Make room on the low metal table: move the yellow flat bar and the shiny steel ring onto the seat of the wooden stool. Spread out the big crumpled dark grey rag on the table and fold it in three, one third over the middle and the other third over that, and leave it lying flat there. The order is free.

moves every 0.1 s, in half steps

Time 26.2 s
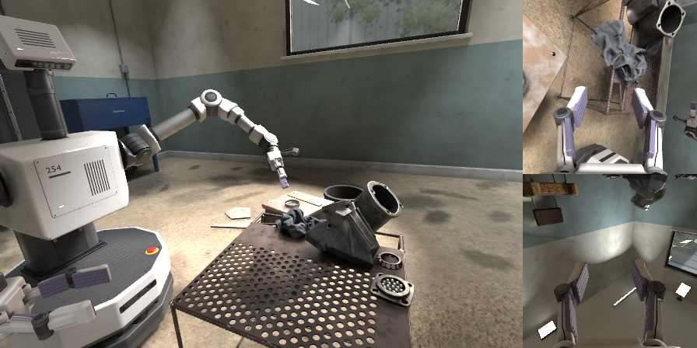C517 R445560317596500529471500596058e348496306 L520581480526551418488418444059e445507544

L473484444437456530491
L472502437447452538500
L473520432461448548489
L474542430481446551500
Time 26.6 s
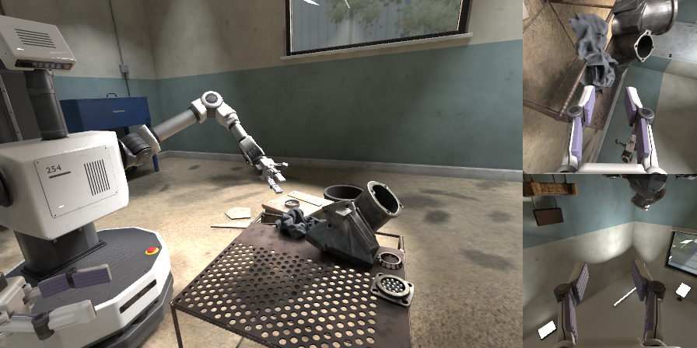C517 R446560317596500529471500596058e348496306 L515582466544534417527407476038e445509545

L474556428498446554487
L472562430519450549500
L471562433536456543500
L475546450533470529500
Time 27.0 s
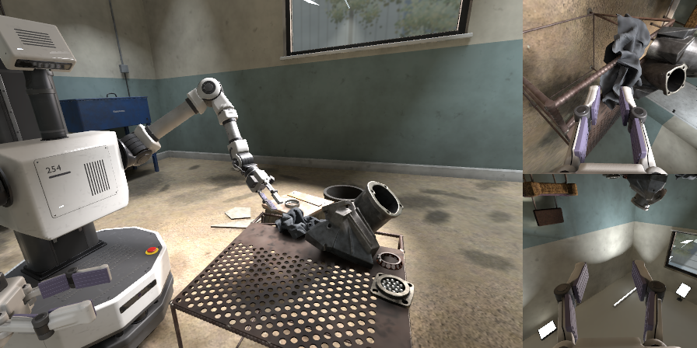C517 R446560317596500529471500596058e348496306 L510595452553560440562424479026e452496518

L487522476518484515500
L497506497
hold
hold
hold
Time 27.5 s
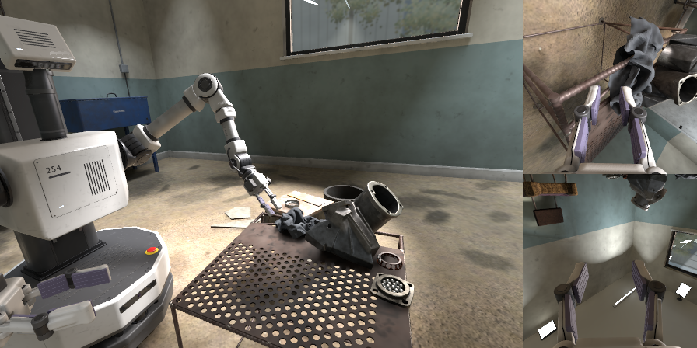C517 R445560317596500529471500596058e348496306 L509596451553565445565428478026e452493507

L502500500
L511510487
L524524472
L531534466
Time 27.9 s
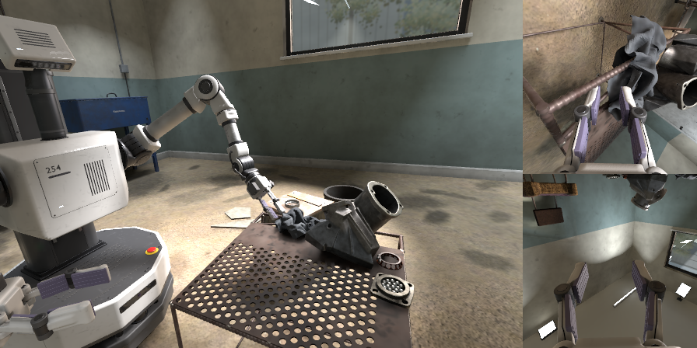C517 R445560317596500529471500596058e348496306 L512600447553565445566428478026e454494502

L526530470
L515516482
hold
hold
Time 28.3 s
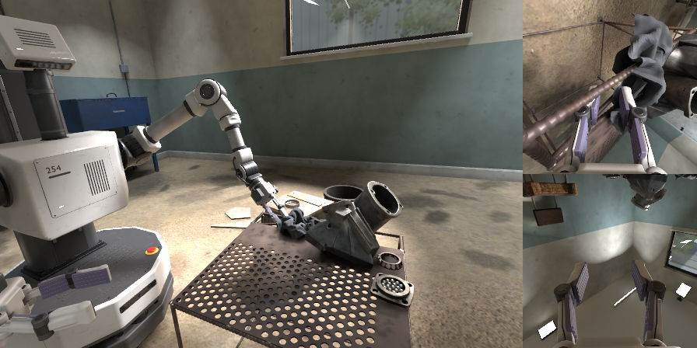C517 R445560317596500529471500596058e348496306 L515603444553565445566428478026e456498494

L500498500500500498474
hold
L500498502500500500500
hold
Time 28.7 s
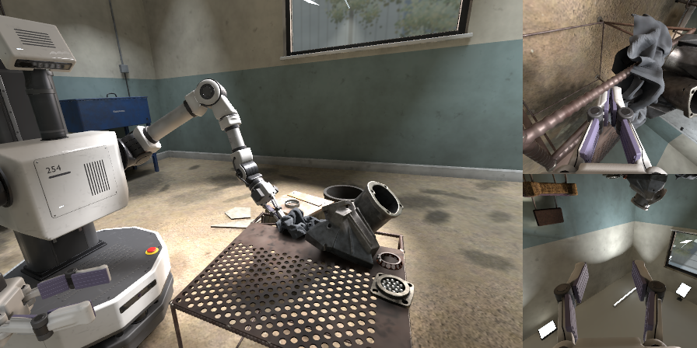C517 R445560317596500529471500596058e348496306 L515603444554564445565427479001e456498494

hold
L498498500
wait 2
L490472510
L480446521
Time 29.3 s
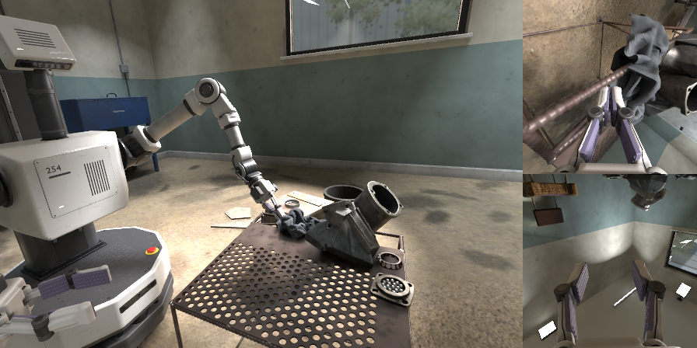C517 R446560317596500529471500596058e348496306 L514600445554564445565427479001e456497496

L475430524
L475428518498500500500
L479418498491494506500
L485402479484490512500
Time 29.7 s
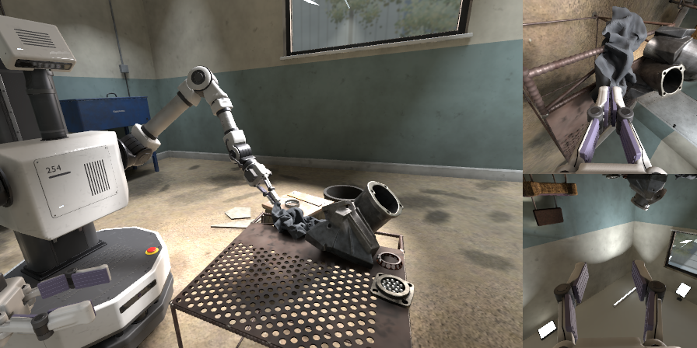C517 R445560317596500529471500596058e348496306 L510584447554563444568428483001e447486506

L490396465481488515500
L493394461479486515500
L492394457479486515500
L492396455477486515500
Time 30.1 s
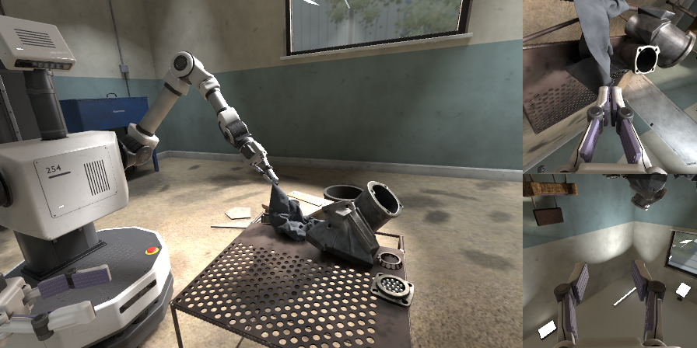C517 R445560317596500529471500596058e348496306 L508562438553561441576435500001e435474502

L493398450477486517500
L494400446477486517500
L495404442477486517500
L498406437477488517500
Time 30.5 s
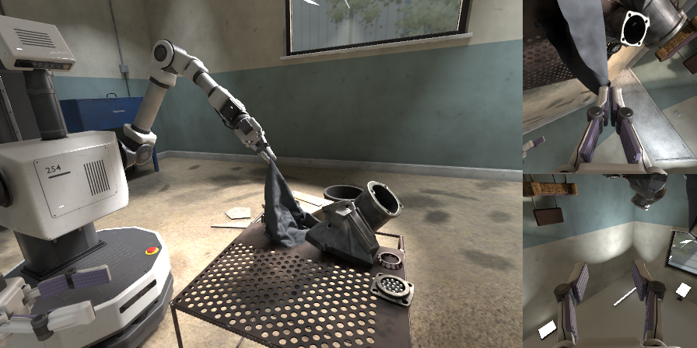C517 R445560317596500529471500596058e348496306 L507542427552558437582445517001e424465492

L499412431477488517500
R501498506 L498412427477488517500
R515502523500498500500 L498414427476488520500
R530506544500496500500 L500416426476488520500
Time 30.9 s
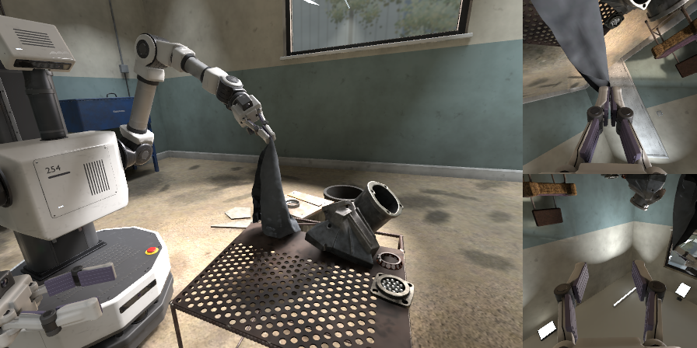C517 R448561319596500529471500596058e351495308 L507525411550555433586460531001e416462480

R539508557 L503418423478488519500
R539508557500496500500 L505422423477488517500
R539506557500496500500 L508434425479488517500
R539506557500494500500 L513448428479490517500
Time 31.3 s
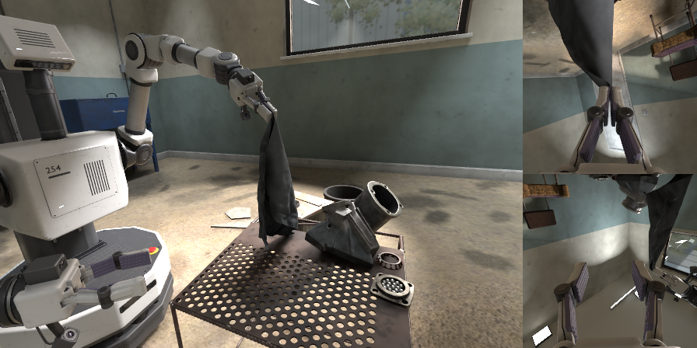C517 R456563331595500532468500595058e367492318 L508511395549553430587475543001e412463469

R540508559 L517462431481492515500
R539508557500496498500 L520472434482492512500
R539506557498496498500 L523476436484492512500
R539506555498496500500 L524478435484494512500
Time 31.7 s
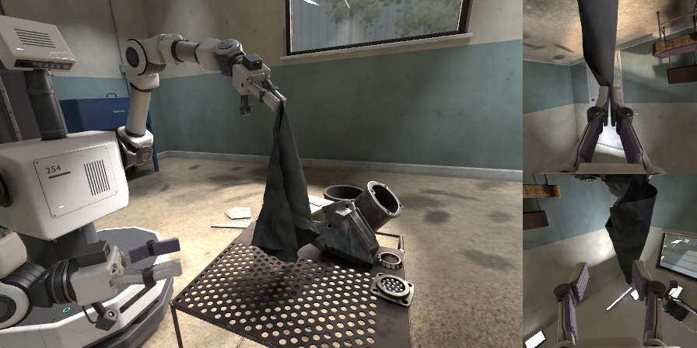C517 R464564342594500535465500594058e381492331 L512505381548550428586488549001e416468459

R539506557500496500500 L525484445486494511500
R539508557500496500500 L523490458488494509500
R539508557500496500500 L524492468490496508500
R536506551500496498500 L523494474491496506500
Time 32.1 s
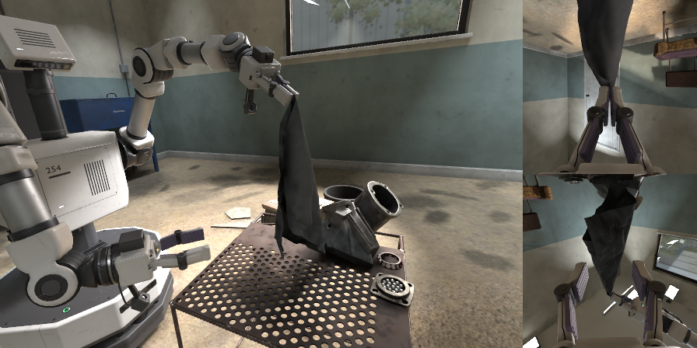C517 R473566354593501538462500593058e392494346 L517503372547548426585497553001e423475454

R522504534 L515496486
R507500513500498500500 L505496495
hold
R498498500 L498496502498500500500
